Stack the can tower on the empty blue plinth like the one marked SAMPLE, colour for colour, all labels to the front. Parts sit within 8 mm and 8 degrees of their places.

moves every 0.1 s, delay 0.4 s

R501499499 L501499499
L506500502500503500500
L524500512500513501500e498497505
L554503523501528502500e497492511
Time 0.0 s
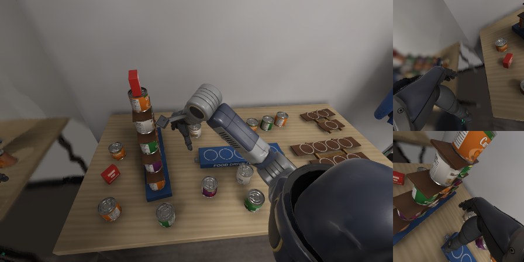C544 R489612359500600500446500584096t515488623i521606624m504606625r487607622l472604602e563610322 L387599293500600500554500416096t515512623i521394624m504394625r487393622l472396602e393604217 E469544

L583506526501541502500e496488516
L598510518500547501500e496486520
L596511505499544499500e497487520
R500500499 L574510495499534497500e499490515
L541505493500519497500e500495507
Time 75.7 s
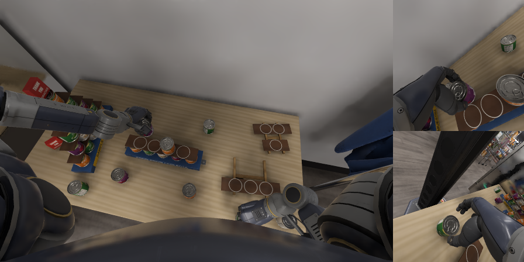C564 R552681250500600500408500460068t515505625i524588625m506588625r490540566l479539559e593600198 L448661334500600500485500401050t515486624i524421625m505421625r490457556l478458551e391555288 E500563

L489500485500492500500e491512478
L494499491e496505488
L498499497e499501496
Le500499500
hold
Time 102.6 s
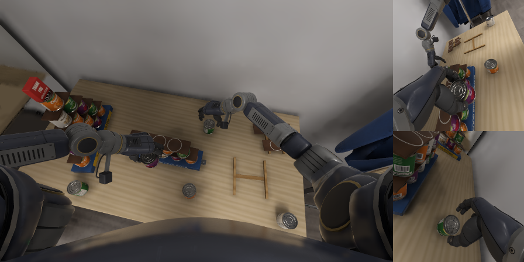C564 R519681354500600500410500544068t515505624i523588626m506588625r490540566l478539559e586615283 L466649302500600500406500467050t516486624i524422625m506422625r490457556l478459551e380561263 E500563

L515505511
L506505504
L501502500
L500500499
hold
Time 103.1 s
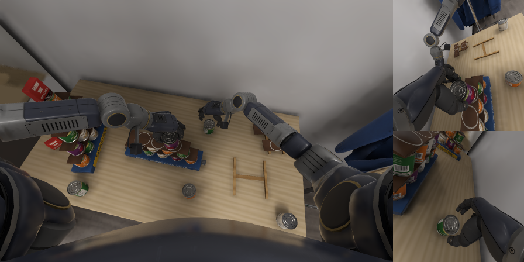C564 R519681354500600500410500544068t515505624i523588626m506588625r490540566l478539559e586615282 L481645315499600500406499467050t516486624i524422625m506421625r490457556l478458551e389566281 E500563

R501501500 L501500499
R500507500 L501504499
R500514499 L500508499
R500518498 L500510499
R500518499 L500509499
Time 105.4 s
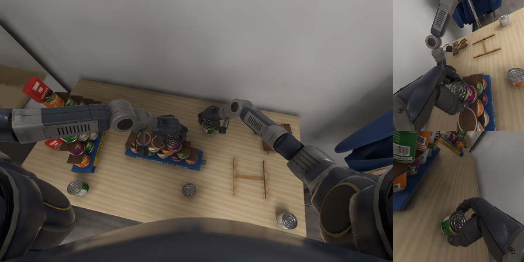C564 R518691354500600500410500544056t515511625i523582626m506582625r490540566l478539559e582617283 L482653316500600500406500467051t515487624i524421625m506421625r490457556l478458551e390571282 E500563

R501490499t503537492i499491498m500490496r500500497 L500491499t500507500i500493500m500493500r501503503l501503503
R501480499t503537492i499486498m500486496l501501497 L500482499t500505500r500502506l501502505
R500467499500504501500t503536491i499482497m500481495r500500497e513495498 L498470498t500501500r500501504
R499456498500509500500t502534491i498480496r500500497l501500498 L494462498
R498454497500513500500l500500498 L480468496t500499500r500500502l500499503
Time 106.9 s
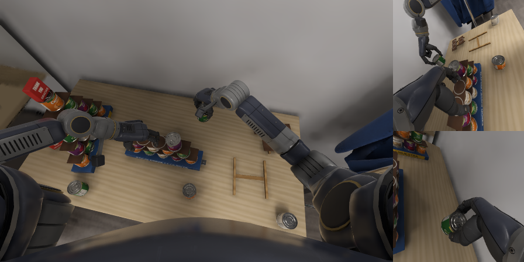C564 R507650349500600501446500584050t515514625i524578625m506578625r490541557l478541552e582618280 L453651304500600500406501466068t515495625i524412625m506412625r490460566l478460560e379566248 E500563

R464495483500519500500e465492521 L475522462e510503459
R463499483500519500500e462490519 L478524465e507497474
R463500483500519500500e458490516 L481525470e503495488
R463501483500519501500e455490512 L487523480e501500497
R463501483500519501500 L494518489e500504502
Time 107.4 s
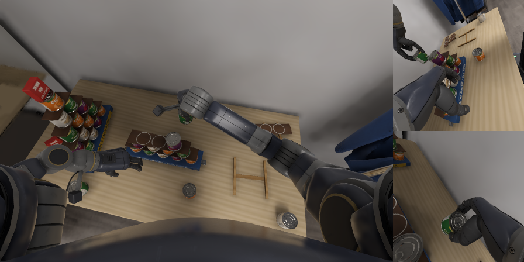C564 R488644340500600500479500598050t515514625i524579625m506578625r490543556l478542551e565616290 L438663284500600501406501466068t515495625i524412625m506412625r490460566l479461560e383569222 E500563

R463500482500518500500 L499509495e500504503
R463500482500518500500 L500502498e500501500
R462501481500516501500
R462500481500513501500
R469500484500508500500
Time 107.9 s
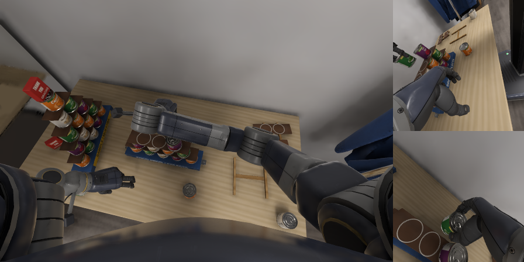C564 R468645331500600500515500599050t515514625i524579625m506578625r490543556l478542551e541610295 L432674274500600500406500466068t515495625i524412625m506412625r490460566l479461559e384570218 E500563

R478499488
R490499494
R498499498500500501500
hold
hold
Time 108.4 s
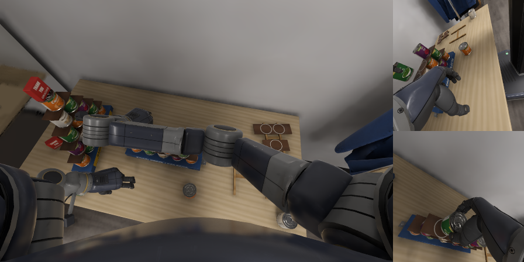C564 R450645323501600500535500594050t515514625i524578625m506578625r490543556l478542551e519602291 L433674274500600500406500466068t515495625i524412625m506412625r490460566l479461559e385570218 E500563

R501503499
R501508499
R502510499
R502510499
R502508499
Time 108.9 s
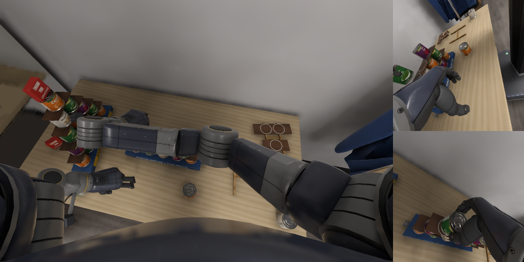C564 R449646322500600500535500594050t515514625i524578625m506578625r490543556l478542551e518602290 L432674274500600500406500466068t515495625i524412625m506412625r490460566l479461559e384570218 E500563

R501504499
R501501499
hold
hold
hold
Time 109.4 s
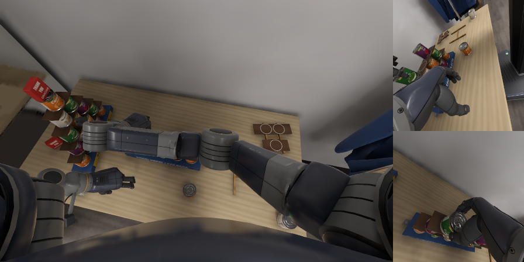C564 R450651322500600500535500594050t515514625i524578625m506578625r490543556l478542551e519603289 L432674274500600500406500466068t515495625i524412625m506412625r490460566l479461559e384570218 E500563

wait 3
R502498500
hold
R501499499
hold
R501500499t502527494i499486498m500486496
R501502499t501509499i500495499m500495499
R501504499t500499500i500501500m500501500
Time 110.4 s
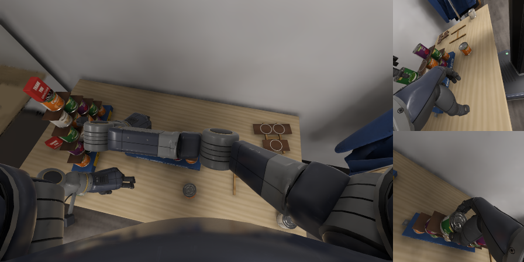C564 R450651322500600500535500594050t515514625i524578625m506578625r490543556l478542551e519603289 L432674274500600500406500466068t515495625i524412625m506412625r490460566l479461559e384570218 E500563

R501503499t500498500i500502500m500502500
Rt500498500i500504500m500503500
Rt500497500i500504500m500504500
R501499499t500491500i499509500m500509500r500498504l500498504
R502491499t500494500i499506500m500507500r500499503l500499503
R503480498t500497500r500498507l501498506
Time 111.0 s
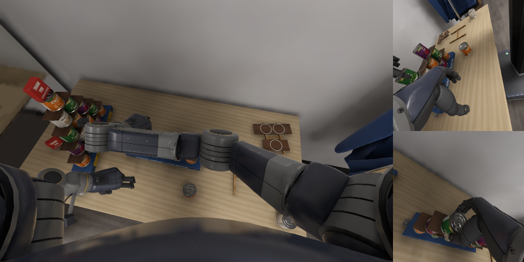C564 R450653323500600500535500594054t515511624i524580625m506580625r490543556l478542551e519604289 L432674274500600500406500466068t515495625i524412625m506412625r490460566l479461559e384570218 E500563

R508468497r500500504l501500503
R516463495r500500504l500500503e510497512
R532472491r500500502l500500502
R543485487r500500502
R536494485
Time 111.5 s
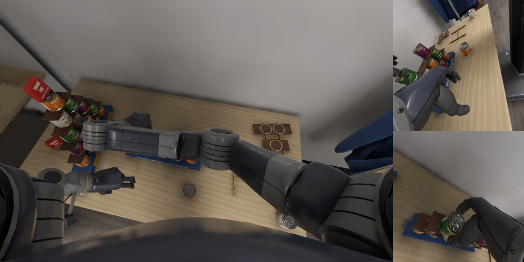C564 R451647322500600500535500594069t515504625i523588625m506588625r490541561l478540556e520603291 L432674274500600500406500466068t515495625i524412625m506412625r490460566l479461559e384570218 E500563

R520497486500499501500r500500501l501500501e518497512
R514500487500499500500r500499501e517475532
R517502488e516468535
R519502489r500499501e513473526
R520501483499500499500e511474521
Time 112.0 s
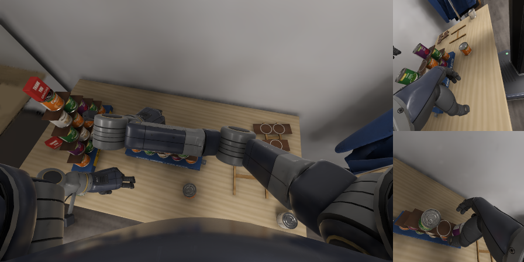C564 R466637317499600500534500594069t515505625i523588625m506588625r490541564l478540558e533607295 L432674274500600500406500466068t515495625i524412625m506412625r490460566l479461559e384570218 E500563

R526501470e508467522
R531501459e504464521
R531502454e496467515
R529506454e490478507
R526516456499499499500e488494499
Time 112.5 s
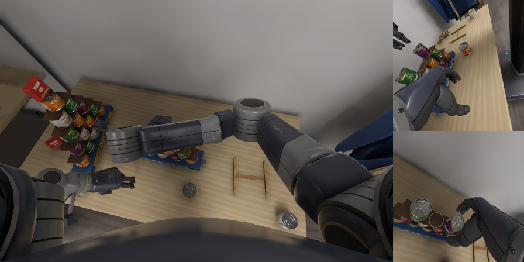C564 R476638309499600501534500594069t515505625i523588625m506588625r490540566l479540559e540591310 L432674274500600500406500466068t515495625i524412625m506412625r490460566l479461559e384570218 E500563

R523527460e489510493
R518537467e492520489
R513544475e496524487
R509549483e498523487
R506551489500499500500e499521488
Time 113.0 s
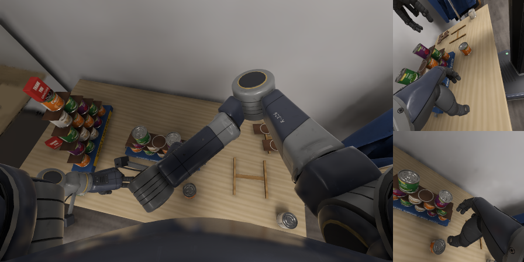C564 R492643287500600501533499594069t515505625i523588625m506588625r490540566l479540559e536584313 L432674274500600500406500466068t515495625i524412625m506412625r490460566l479461559e384570218 E500563

R504549494e499519488
R502543497e499516489
R501532498e499511492
R501520499
R501508499
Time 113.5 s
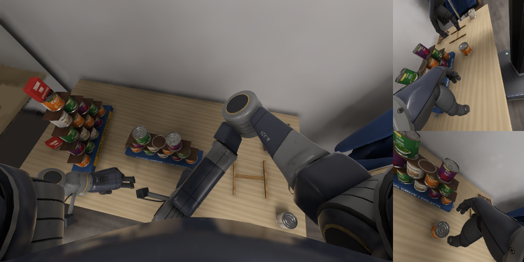C564 R497668277500600500532500595069t515505625i523588625m506588625r490540566l479540559e534596306 L432674275500600500406500466068t515495625i524412625m506412625r490460566l479461559e384570218 E500563

hold
hold
hold
R500507500
R500516500e505510494
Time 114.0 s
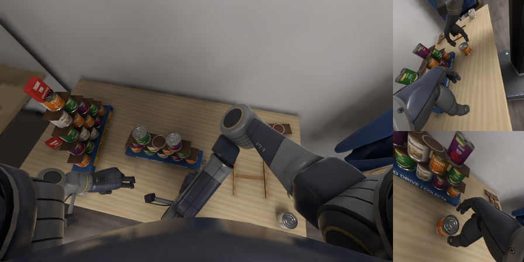C564 R498681276500600500532500595069t515505625i523588625m506588625r490540566l479540559e534600303 L432674275500600500406500466068t515495625i524412625m506412625r490460566l479461559e384570218 E500563

R501519499e510516491
R501517499500500501500e512516490
R501514499e510513491
R501510499e507509493
Re503505497
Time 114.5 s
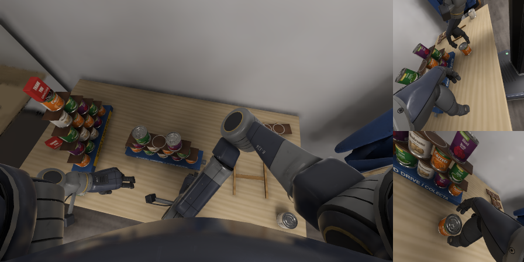C564 R497686277500600500532500595069t515505625i523588625m506588625r490540566l479540559e536604300 L432674275500600500406500466068t515495625i524412625m506412625r490460566l479461559e384570218 E500563

hold
hold
hold
R501501499t500504500i500496500m500496500
R501502499t500511500i500488500m500488500
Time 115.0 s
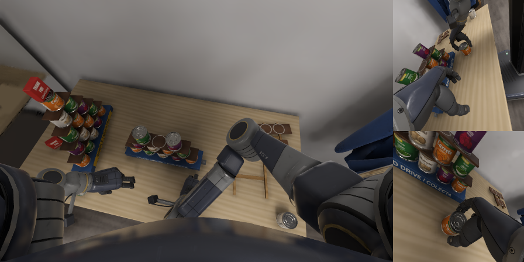C564 R497691276500600500532500595069t515505625i523588625m506588625r490540566l479540559e539608298 L432674275500600500406500466068t515495625i524412625m506412625r490460566l479461559e384570218 E500563

Rt500511500m500488500
Rt500511500i500488500m500488500
Rt500504500i500498500m500498500
R501498499t501518498i499493499m500493498r500500498l500500499
R501491499t502532493i499488497m500488495r500500497l500500497
R500482500t502535491i499484497m500484495
